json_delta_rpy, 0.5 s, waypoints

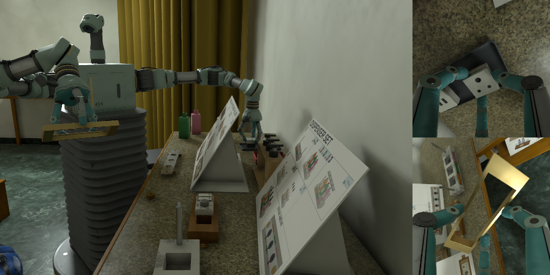R 605 -297 246, 63 -9 -77, -77 4 -64, 65, tips 0 -39 147, 32 27 149, -32 27 149. L 465 544 47, 0 0 -100, -57 -82 0, 47, tips 0 28 146, 29 -16 146, -30 -15 147. Base. Camera 1407 -564 430, -73 64 -25, 66 76 1

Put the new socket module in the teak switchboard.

{"right": {"position": {"x": -0.3, "y": -0.3, "z": 0.3}, "rotation": {"roll": 0.1, "pitch": 0.0, "yaw": 0.0}, "grip": 0.35, "thumb": {"thumb_x": 0.0, "thumb_y": 29.9, "thumb_z": -10.4}, "index": {"index_x": -8.1, "index_y": -17.1, "index_z": -2.8}, "middle": {"middle_x": 8.0, "middle_y": -17.0, "middle_z": -2.7}}, "left": {"position": {"x": -1.7, "y": 7.8, "z": 84.7}, "rotation": {"roll": 6.4, "pitch": -3.2, "yaw": -14.0}, "grip": 0.22, "thumb": {"thumb_x": 0.0, "thumb_y": -9.4, "thumb_z": -3.5}, "index": {"index_x": -17.7, "index_y": 8.7, "index_z": -6.3}, "middle": {"middle_x": 19.0, "middle_y": 8.0, "middle_z": -7.0}}, "base": {"forward": -0.1, "left": 0.1, "turn_left": 0.0}}
